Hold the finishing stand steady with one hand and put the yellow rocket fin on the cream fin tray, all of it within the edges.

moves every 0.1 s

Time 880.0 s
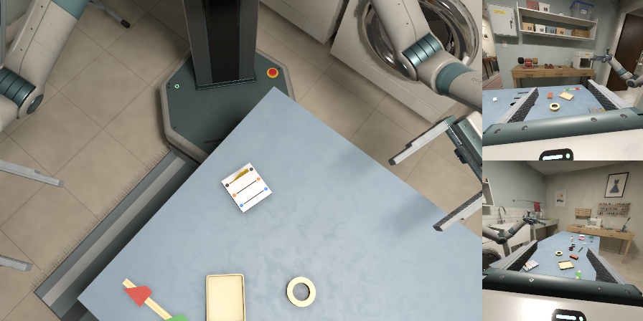C571 R423662278596508474473510404128e374708359 L579670293417507445445479581128e616718392

R501502499 L500502499
R508505502500498501500 L495505502500500499500
R519510508499494504500 L484509508501500496500
R534516516497489507500 L471515516502501493500
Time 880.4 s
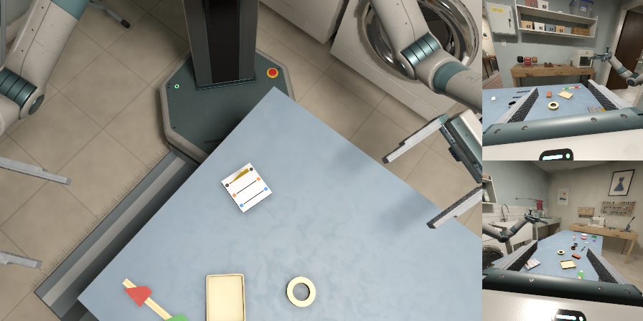C571 R427664280597510478477509403128e374708359 L576672294417510445444480580128e616718393

R546521522496484510500 L461520523502501491500
R553526526496482511500 L454523527502501490500
R555529527496481512460e513504492 L452525528503501489486e497513522
R555529528496481512460e515504490 L451526528503501489500
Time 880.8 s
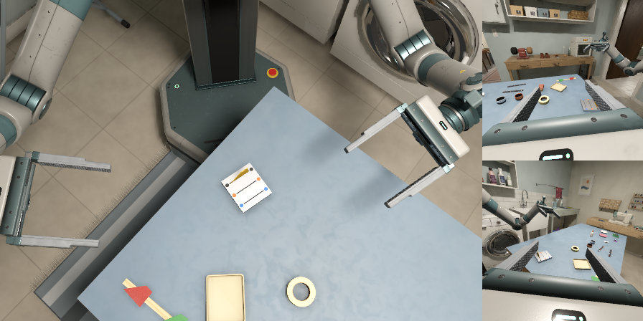C571 R443671288598521496495503400123e379709356 L561678303419520446442485580114e614723399

R555530528496481512460e517503489 L451527528503502489500
R554531528496481513460e514500489 L451527527503502489500
R553531527496481513460e506494489 L451528526503502489500
R551533527496481512467e507493488 L452529525503501489500
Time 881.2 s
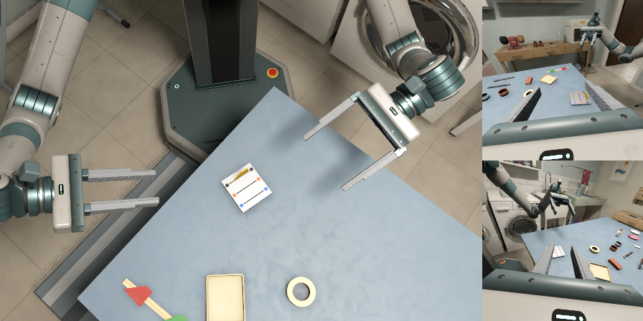C571 R465683300591538519521498402028e386709351 L541689314422535448442491581114e611727403

R549535526496481512500e505490486 L452531524503501489500
R548537526496481512500e509491485 L453533522503502488500
R546539526495481512500e513492484 L453536519503502488500
R542541524495482512500e512491485 L457538513502502489500
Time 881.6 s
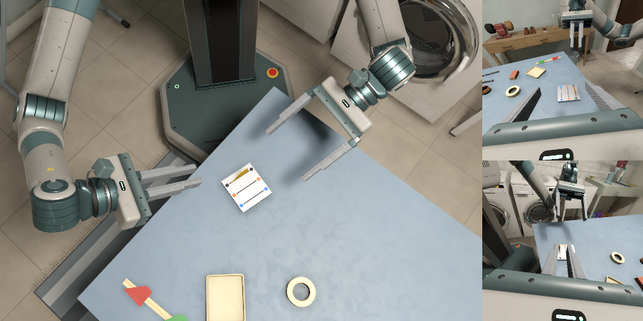C571 R482696310577552537544498410020e391707344 L524700322428548450442496581114e605731403

R536543521496483511500e514494487 L462540508502501490500
R526535515497487508500 L473534503502501492500
R515523508498492505500 L485522501
L495511499
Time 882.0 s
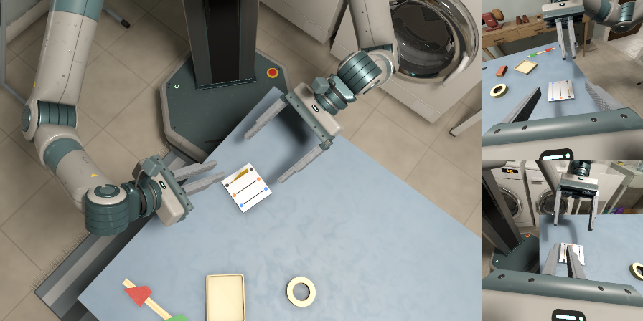C571 R491706316566560546557500418020e398706340 L515711323432555452442500582114e598734402

R502504500
hold
hold
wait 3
R500502497 L500502498
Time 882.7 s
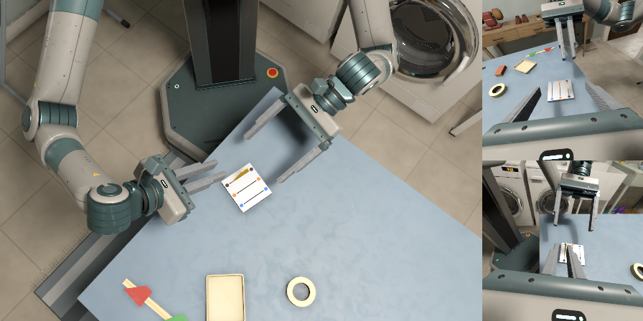C571 R491707316565561545557500418020e398706340 L515711324432555452442500582114e597734402

R501503496 L500503497
hold
hold
hold
